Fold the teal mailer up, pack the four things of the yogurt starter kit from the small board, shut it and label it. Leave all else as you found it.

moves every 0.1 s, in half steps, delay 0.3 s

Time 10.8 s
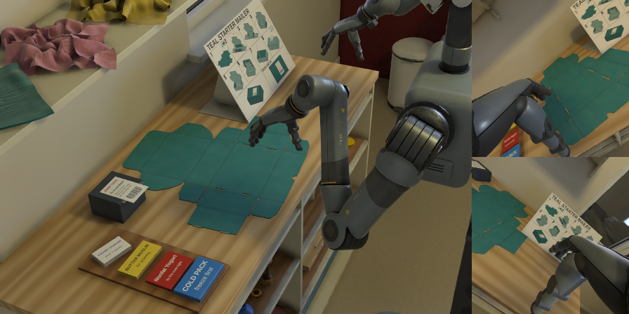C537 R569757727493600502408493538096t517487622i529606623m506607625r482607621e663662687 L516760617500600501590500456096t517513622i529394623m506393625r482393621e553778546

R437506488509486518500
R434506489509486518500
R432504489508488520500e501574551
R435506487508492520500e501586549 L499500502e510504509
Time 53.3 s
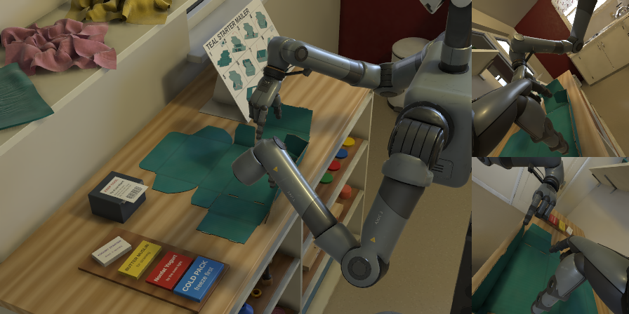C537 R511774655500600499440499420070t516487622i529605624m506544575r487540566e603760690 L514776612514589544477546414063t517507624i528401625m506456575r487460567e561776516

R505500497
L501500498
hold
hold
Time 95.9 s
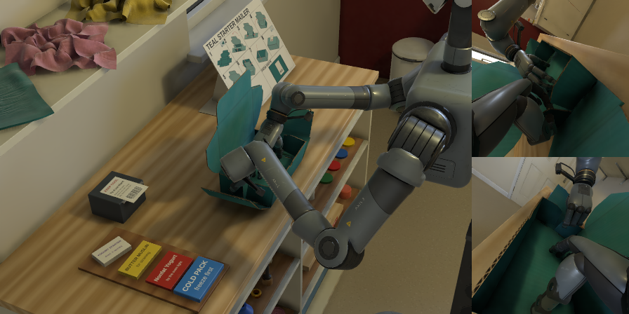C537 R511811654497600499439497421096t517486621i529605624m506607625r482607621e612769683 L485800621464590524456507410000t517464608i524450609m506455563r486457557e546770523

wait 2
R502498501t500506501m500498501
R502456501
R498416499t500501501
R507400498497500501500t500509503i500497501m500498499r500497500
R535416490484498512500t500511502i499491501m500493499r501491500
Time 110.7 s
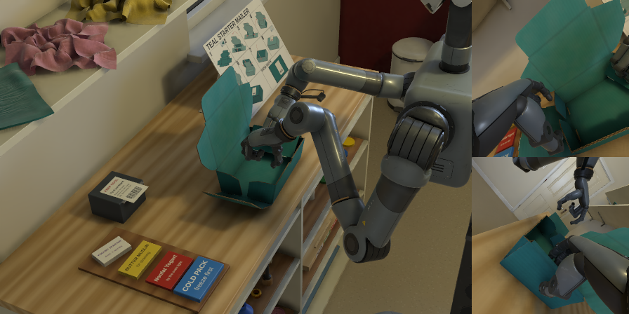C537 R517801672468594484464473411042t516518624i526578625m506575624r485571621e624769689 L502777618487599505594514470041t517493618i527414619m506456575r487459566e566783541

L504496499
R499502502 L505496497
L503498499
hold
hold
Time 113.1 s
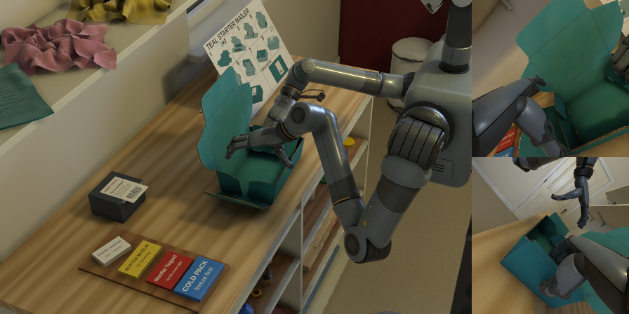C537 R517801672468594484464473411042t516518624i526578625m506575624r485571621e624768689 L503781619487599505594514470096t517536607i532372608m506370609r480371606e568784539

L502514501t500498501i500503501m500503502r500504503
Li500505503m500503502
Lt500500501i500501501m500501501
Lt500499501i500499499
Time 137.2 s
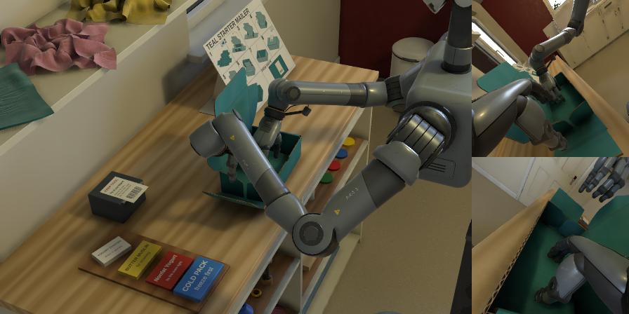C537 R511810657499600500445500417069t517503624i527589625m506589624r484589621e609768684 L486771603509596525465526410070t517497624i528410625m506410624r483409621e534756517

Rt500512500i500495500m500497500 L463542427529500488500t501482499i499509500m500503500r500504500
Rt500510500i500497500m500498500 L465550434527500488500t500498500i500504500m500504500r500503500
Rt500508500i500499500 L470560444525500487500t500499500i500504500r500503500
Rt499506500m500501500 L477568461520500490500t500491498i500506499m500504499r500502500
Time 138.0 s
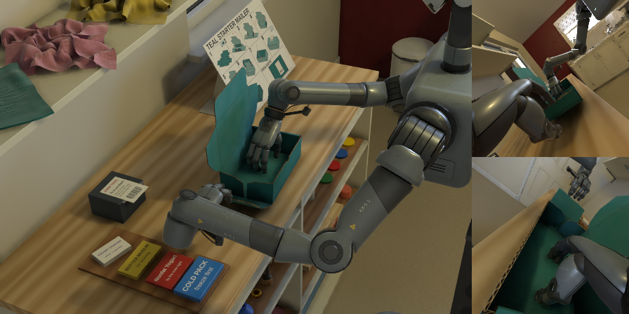C537 R511810657499600500445500416067t517503623i527586625m506587624r484589621e609768684 L476790579521579557471561426040t517479623i526424624m506422624r485421621e540762515

Rt499504500 L516484549
R503530505i500502500 L517470552t500501500i500498500m500499500r500499500
L518478554
L518486561501500498500t500504500i500496500m500496500r500497500
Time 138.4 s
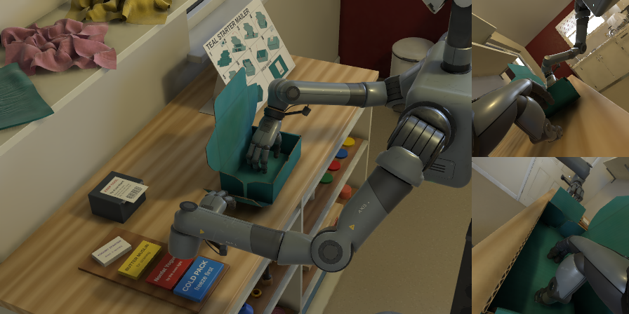C537 R511810657500600500445500416068t517502623i527586624m506588624r484589621e609768684 L480792588522578559472563427047t517485624i526422625m506421625r485421621e542765518

L522486568
L525486571t500505500i500496500m500495500r500496500
L525490571i500497500m500495500r500497500
L523498572504500499500
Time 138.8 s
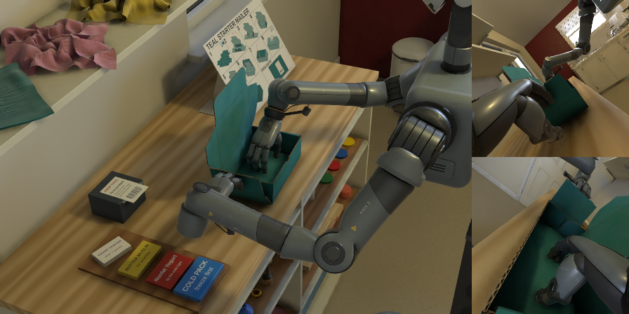C537 R511810657499600500445500416068t517503623i527586624m506588624r484589621e609768684 L486788601523578559472563427054t517488624i527418625m506418625r484418621e544768520

L518504575509500497500
L512512567508500496500t500501500i500498500r500499500
L511516550500500500500m500501500
L509516537492500504500
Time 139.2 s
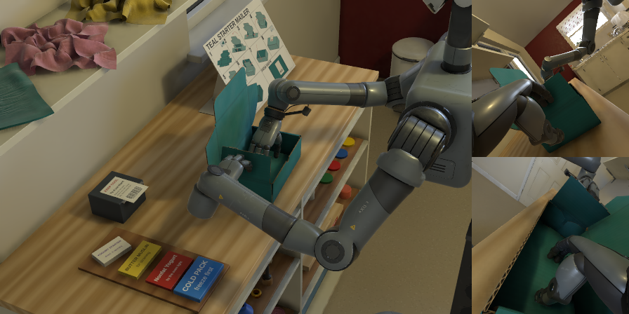C537 R511810657499600500445500416068t517503623i527586624m506588624r484589621e609768684 L491787616524575562473566430059t517491624i527417625m506414624r484416621e545771526

L505518525485500508500
L501518517480500508500t500497500i500501500m500500501r500501500
L500520513479500506500t501492500i500504500m500502500
L499518510482500509500t501485499i499509500m500504500r500502500
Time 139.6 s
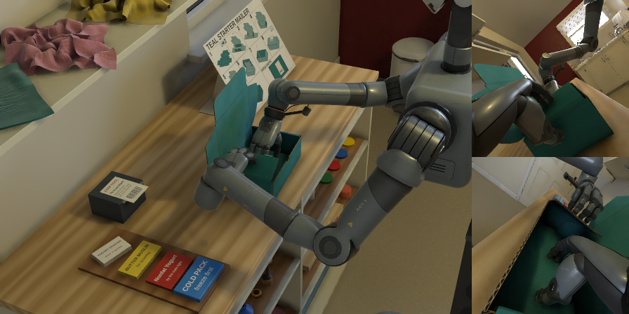C537 R511810657499600500445500416068t517503623i527586624m506588624r484589621e609768684 L493790623521580556471560426060t517491624i527415625m506416624r484415621e545771529

L498518508486500512500t501478497i499513499m500507499r501506500
L498518506487500515500t499504500i500501500m500502500r500502500
L500518506489498515500t499508501i500498500
L502520507490498518500t499508501i500499500m500501501r500501500e503498484
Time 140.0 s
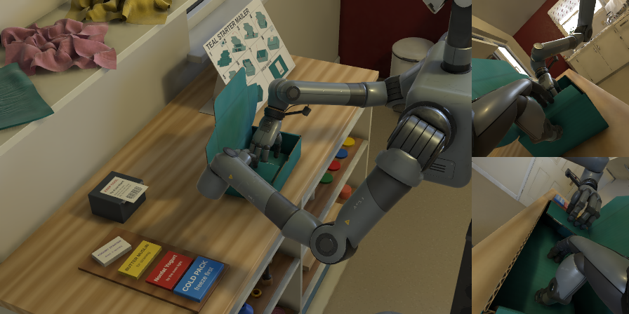C537 R511810658499600500445500416068t517503623i527586625m506588624r484589621e609768684 L494793624516587547467549419045t517481623i527421625m506419624r484418621e544770529

L501520504491500520500t500502500
L497518501493498523500i500501500m500501500r500504500
L497518501490496524500t501492499i500504500m500501500r500505500
L497514503492498518500
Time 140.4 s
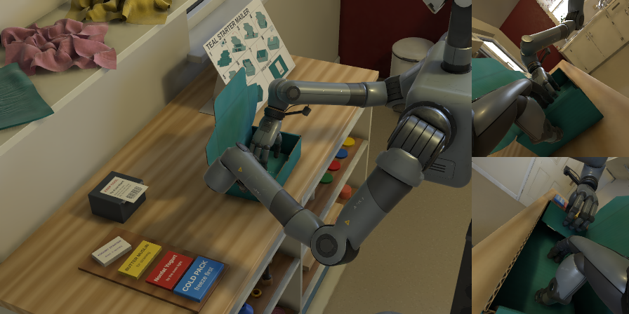C537 R511810658499600500445500416068t517503623i527587625m506588624r484589621e609768684 L494797624501592540461537415051t516487624i527420625m506421625r484420621e544770526

Lt500493500i500504500m500502500r500503500
L495506503t500495500i500504500m500503500r500504500
Lt500503500i500501500m500501500r500498500
Lt500505500
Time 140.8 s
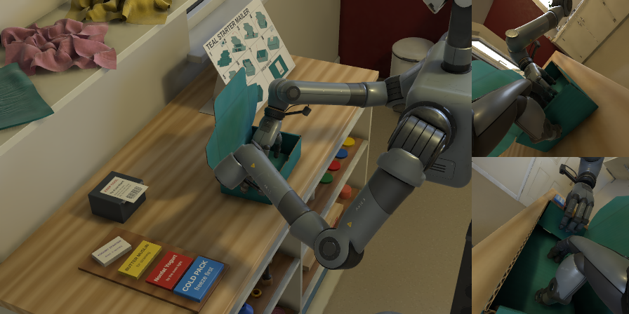C537 R511810658499600500445500416068t517503623i527587625m506588624r484589621e609768684 L494798624490593536459529413042t517480623i526422625m506422625r485425621e546770523

Lt500505500i500501500
L494510504494498506500t500501500i500503500m500501500r500499500
L494518506486496517500m500501500
L496522507484494522500t500497500i500502500r500505500
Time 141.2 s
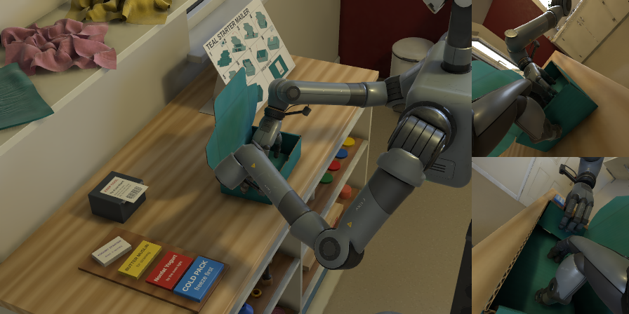C537 R511810658499600500445500416068t517503623i527587625m506588624r484589621e609768684 L494798624490593536459529414045t517484623i526422625m506423625r485423621e546770523

L498522506486492525500t500493500i500503500m500501500
L499522502488492525500
L499522502490494524500t500494499i500504499m500502499r500503500
L497520501494494519500t500495499i500505499m500503499r500503500
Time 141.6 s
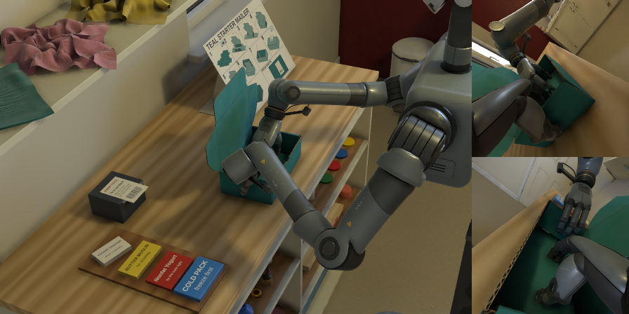C537 R511810658499600500445500416068t517503623i527587625m506588624r484589621e609768684 L494802624473593524460512409039t517480623i526424625m506424625r485427621e547770522

L497518501498496514500t500495499m500503500
L496518499501500509500t501495499i500504500m500503500r500502500
L492516498506502506500t501494499i500504500
L493514496508502507500t501493499i500505500m500503500r500502500
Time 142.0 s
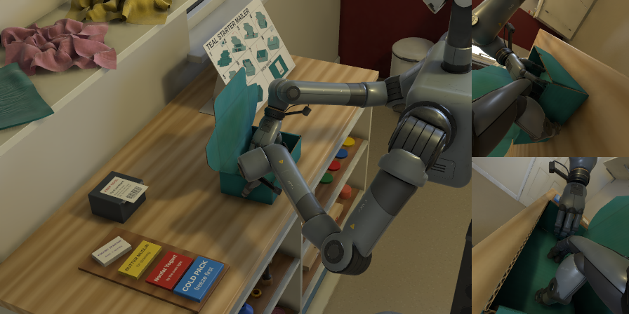C537 R511810658499600500445500416068t517503623i527587625m506588624r484589621e609768684 L494805623459589520463504407032t516476623i526427624m506427624r485430621e550772520

L493510496507502511500t501493499i500505500m500503500
L493508496505502512500t501492499i499507499m500503500r500502500
L493508496505500512500t501492498i499509498m500504499r500502500
L494506494505500510500t501491498i499511498m500505499r500502500
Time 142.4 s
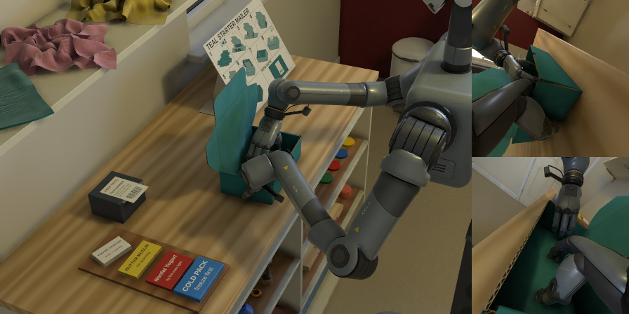C537 R511810658499600500445500416068t517503623i527587625m506588624r484589621e609768684 L493806622454586525462506408027t517472622i526428624m506429624r486432621e554773518

L492504493505500512500t501490498i499511498m500506499r500502500
L491502495505500512500t501490498i499512498
L491500495503500509500t501489497i499513497m500506498r500504499
L491500495502500507500t501488496
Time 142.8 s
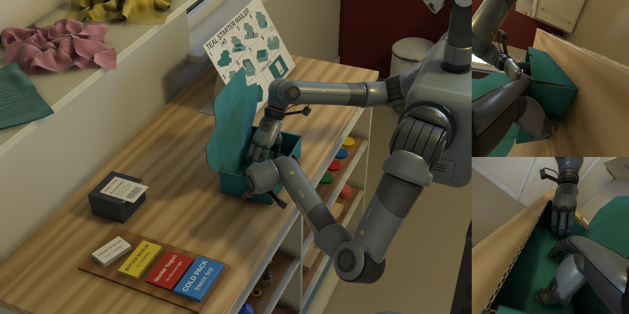C537 R511810658499600500445500416068t517503623i527587625m506588624r484589621e609768684 L493806622447580528461506408024t517469622i526428624m506430625r486434621e557774515

Li499514497m500506497
Lt501487496i499515497
R501530503 L489500494t501486495m500507497
Lt501485495i499516496
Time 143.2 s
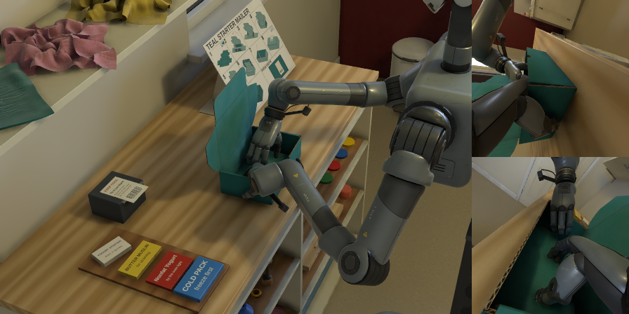C537 R511810658499600500445500416068t517504623i527587625m506588624r484589621e609768684 L493806622444577530460506409023t517469622i526428625m506431624r486435621e559774514

Lt501484495r500503499
L490500497t501482494i499518495m500509498r500504499
L490506497t501481493i499517495m500509497
L490514497t501480493
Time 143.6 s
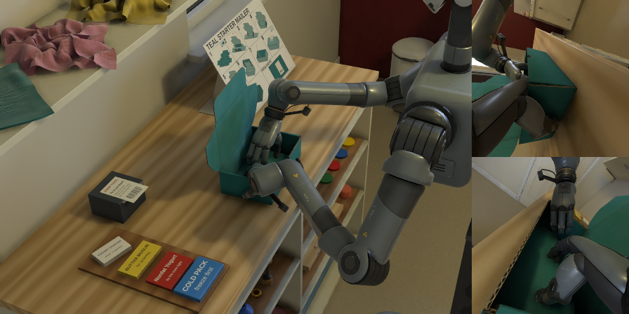C537 R511810658499600500445500416068t517504623i527587625m506588624r484589621e609768684 L493806621444577529460506409022t517469622i526429625m506432624r486435621e558774514

L491524495t501483494i499515496m500508497
L491534495t501486495i499513497m500507498
R501532503 L491540495t501486496i499512498m500505499r500503499
R499532504 L489542494t502487496i499511498
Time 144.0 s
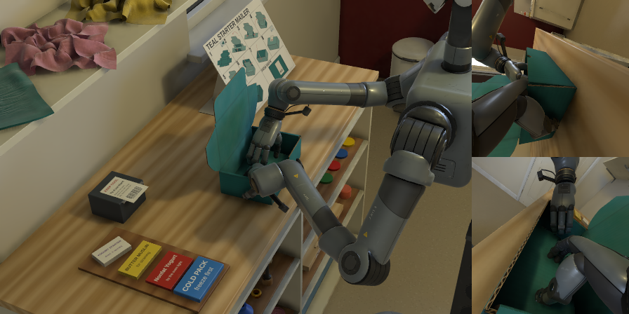C537 R511810658499600500445500416068t517504623i527587625m506588624r484589621e609768684 L493806622444577530460507408022t517469622i526430624m506432624r486436621e559774514

L490544493t502488497i499510498m500504499
R497534503 L490546493t502489497r500502500
Lt502490497
Li499509498
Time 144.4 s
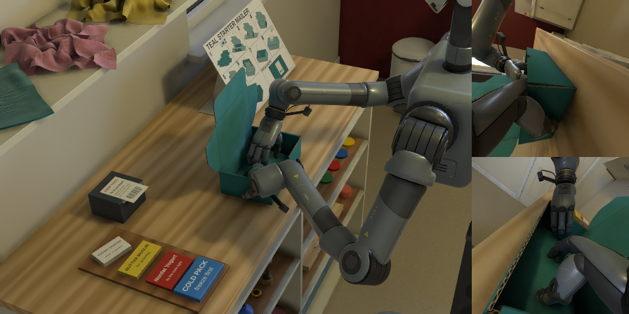C537 R512810657499600500445500416067t516504623i527587625m506588624r484589621e609768684 L493806622444577530461507408022t516470622i526430625m506432624r486436621e558774514

hold
Lt502490498m500503499
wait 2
L487538489496500501500t503481494i499514497m500506499r500504499
L486532485494500500500t505468486i498522493m500510496r500506498
L486528485t505465483i498524492m500512496
L487524487i498525492
L487522487
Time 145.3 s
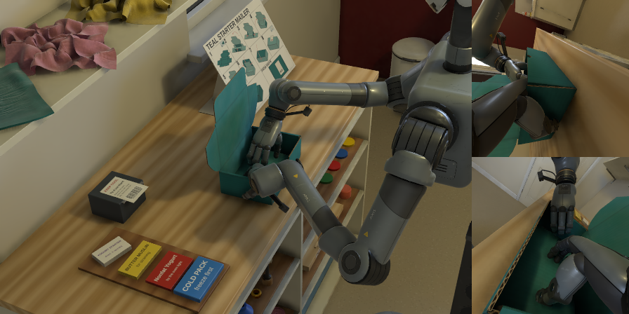C537 R512810657499600500445500416067t516504623i527588625m506588624r484589621e609768684 L493806621445578529460506408021t516469622i526430625m506432624r486436621e557773514

L487520487
L487518487
L487516489
R499532504
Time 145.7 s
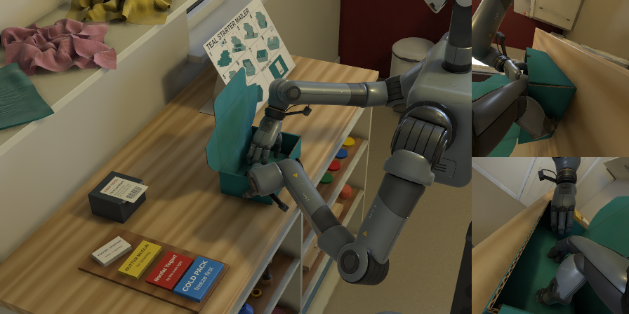C537 R512810658499600500445500416067t516504623i527588625m506588624r484589621e609768684 L493806621445578529460506408019t516467622i526430625m506433624r486436621e558773514

hold
hold
hold
hold
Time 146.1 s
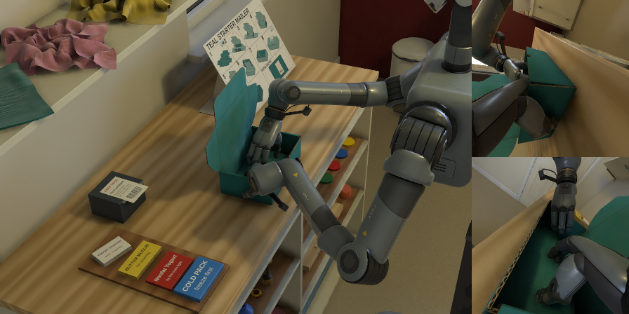C537 R512810658499600500445500416067t517504623i527588625m506588624r484589621e609768684 L493806621445579528461505408018t517466622i526431624m506433624r486436621e558773514

R499532504 L489524490t504474489i498519494m500509497r500505499
L489536490t503480493i499515496m500507498r500504499
R499532504 L489546488t503484494i499513496m500505498
L489550488t502486495i499511497r500503499
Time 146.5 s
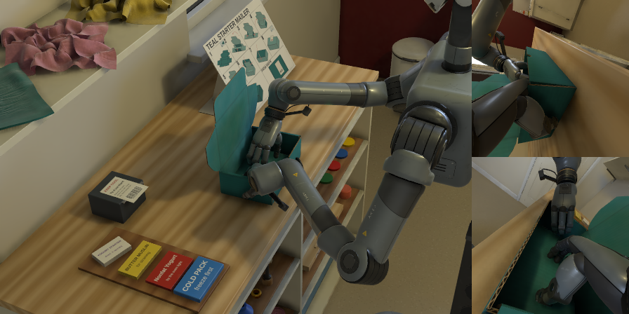C537 R512810657499600500445500416067t517504623i527588625m506588624r484589621e609768684 L493806621445578528461505408018t517467622i525431624m506433624r486436621e558773514

Rt501501501 L487552487t502488496i499510498m500504499
R497534503 Lt502489497i499509498r500502499
L487548487t502490497m500503499
Lt502491497i499508498r500502500
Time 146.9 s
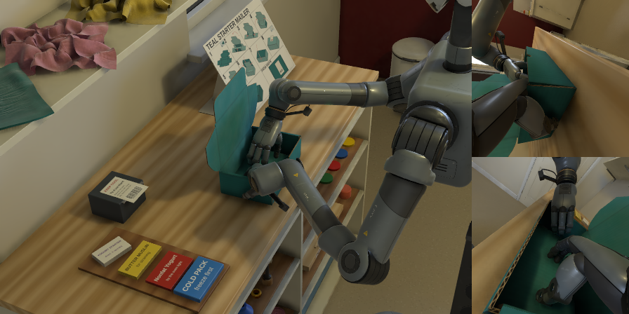C537 R512810658499600500445500416067t516504623i527588625m506588624r484589621e609768684 L493806621445579528461505408019t516468622i525432624m506434624r486437621e557773514

Lt502492498r500501500
Lm500503500
Li499507499
Lt502492498
hold
Lm500503499
Lt502493498
L487542487499502502500t503482494i499514496m500506498r500503499
L486536485t505469486i498521493m500510496r500505498
L486532485t506467484i498523492m500511496
L488528486t506466483i498524492m500512496
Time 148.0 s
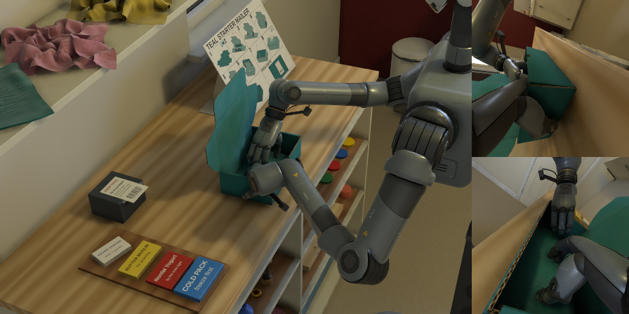C537 R512810657499600501445500416067t516504623i527588625m506588624r484589621e609768684 L493806621445579528461506408020t516468622i526431625m506433624r486436621e557773514

L487522487
L487516487
R499536504 L487514487
R499534504 L487510487501502503500
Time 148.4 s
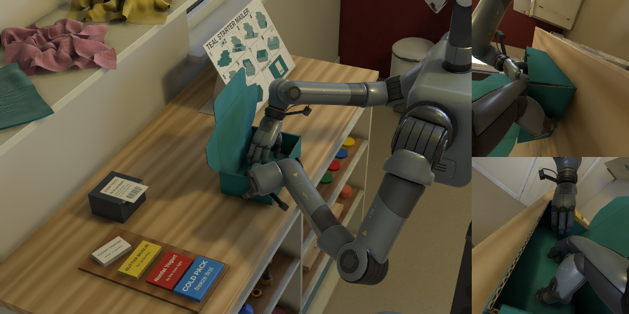C537 R512810658499600500445500416067t517504623i527588625m506588624r484589621e609768684 L493806621445579527461505408017t516466622i525431624m506433624r486436621e557773514

hold
R501532504 Lt506466483i498525491m500514496
L488510492
hold
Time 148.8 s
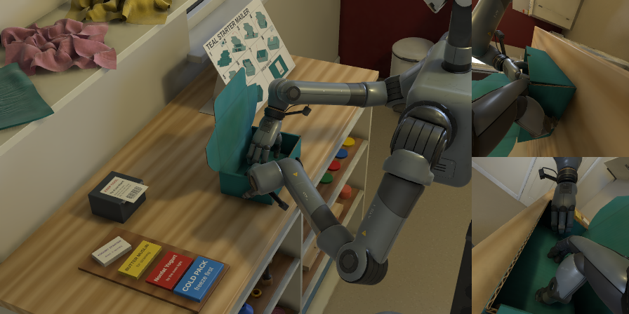C537 R511810657500600500445500416067t518505623i527588625m506588624r484589621e609768684 L493806620445580526462504408014t516465622i525434624m506435624r486436620e557773514

hold
hold
hold
L488516492t504473487i499517494m500509496
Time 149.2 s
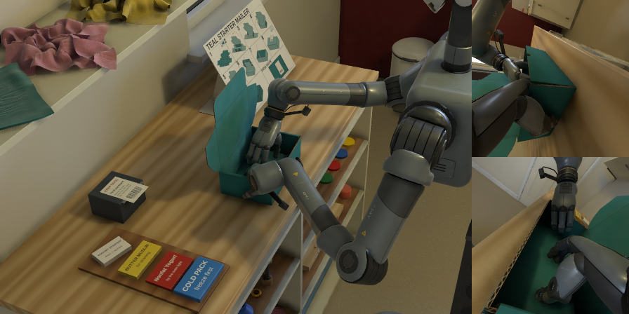C537 R511810657499600500445500416067t517505623i527588625m506588624r484589621e609768684 L493806620445580525462503408011t516464622i525436624m506437624r486437620e557773514

L490524493t503478491i499514496m500507497r500502500
L490536493t503482493i499511497m500506498r500501500
L490546491t503485494m500505498
L489552490t502486495i499509497
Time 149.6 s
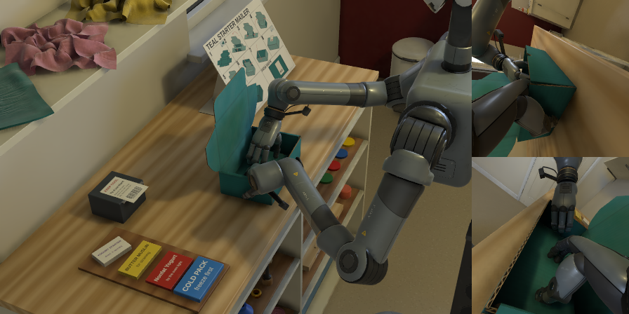C537 R511810657499600500445500416067t517505623i527588625m506588624r484589621e609768684 L493806620445579525462504407011t516464622i525436624m506437624r486438620e557773514

R499534504 L489554490t502488496m500504499
R498536506 Lt502489497i499507498
L489550490m500503499
Lt503489497
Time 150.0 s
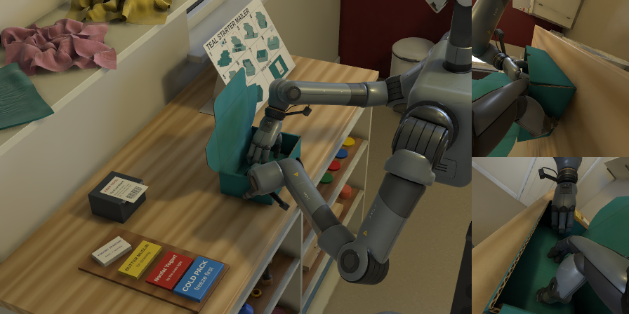C537 R512810657499600501445500416067t516505623i527588625m506588624r484589621e609767684 L493806620445580526463504407012t516466622i525437624m506437624r486438620e557773514

L489548490t503490497i500506498
hold
L489546490
hold
Lt502491497
L489546490
R498536506
hold
L488542492t504480492i499512496m500506498r500502500
L488536492t506467484i498519492m500510496r500504499
L487530494t506465482i498521491m500511495
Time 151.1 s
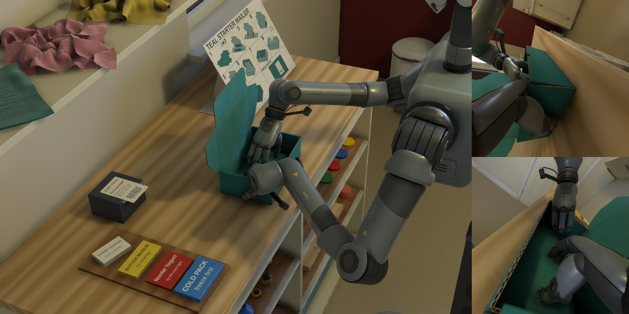C537 R512810657499600501445500416067t516505623i527588625m506588624r484589621e609768684 L493806620446580526462504407012t516465622i525437624m506437624r486438620e557773514

L487528494t506465482i498522491m500512495r500505499
L487520494505504504500
L487512494
R498534506 L487506496t506465481r500505498
L489502496
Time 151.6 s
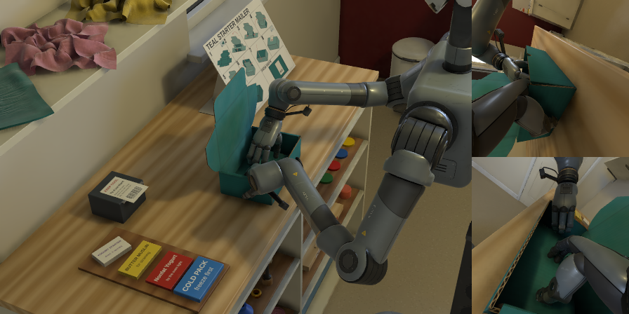C537 R512810657499600501446500416067t516505623i527588625m506588624r484589621e609768684 L493806620446580526462504408010t516464622i525438624m506438624r486439621e557773514

hold
R503532505 Lt506465481i498519492m500511496
R503532505 L490500497
hold
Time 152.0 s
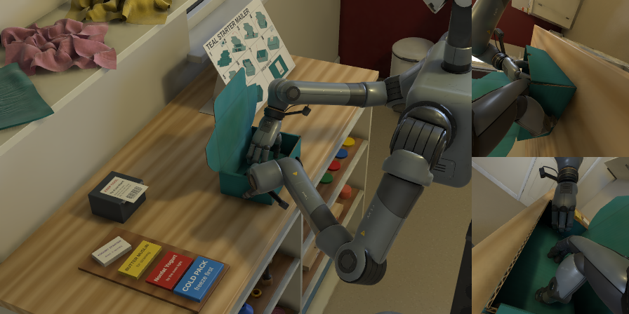C537 R511810657500600500445500416067t518505623i527588625m506588624r484589621e609768684 L493806620446580524463503407005t516463622i525441623m506440623r486440620e557773514

L490502499t506464480i499518492m500510495r500504499
hold
Lt506465481
L490512497t504471486i499514494m500508496r500503499
